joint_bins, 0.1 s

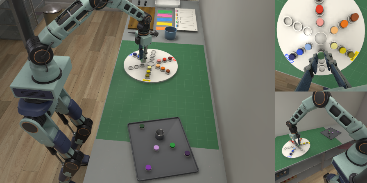R joints -34 52 9 79 -9 50 8, 484 377 893, 0 0 -100, 62 -79 0, 24. Torso joints 402. Base. Camera 585 -940 1867, -7 72 -69, 99 10 0

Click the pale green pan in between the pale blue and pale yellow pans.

128 129 128 128 128 127 128 27 128 128 128 128
